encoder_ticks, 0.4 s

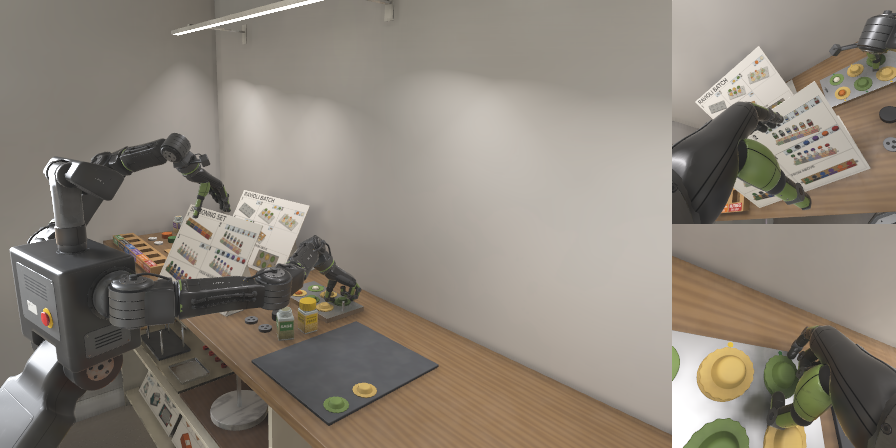R joints 86 31 -81 56 50 -77 66, 689 -321 19, 0 0 -100, 78 -63 0, 31, tips 16 16 108, 16 79 109, 6 45 65, -10 41 58, -21 41 52. L joints 134 14 -85 89 96 -96 75, 426 -12 317, 0 0 -100, -100 0 0, 96, tips 15 12 123, 21 -106 124, 4 -106 125, -13 -107 122, -28 -104 102. Torso joints 333. Base. Camera -457 -1135 645, 78 58 -25, 60 -80 3
3031,2404,1129,2681,2617,1167,2794,31,16,16,108,16,79,109,6,45,65,-10,41,58,-21,41,52,3570,2213,1077,3057,3145,950,2900,96,15,12,123,21,-106,124,4,-106,125,-13,-107,122,-28,-104,102,333,0,0,2048

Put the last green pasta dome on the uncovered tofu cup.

3049,2442,1133,2729,2629,1137,2792,35,15,13,111,16,81,113,6,44,68,-10,41,61,-21,40,55,3570,2213,1077,3058,3145,950,2901,96,15,12,123,21,-106,124,4,-106,125,-13,-107,122,-28,-104,102,334,0,0,2048
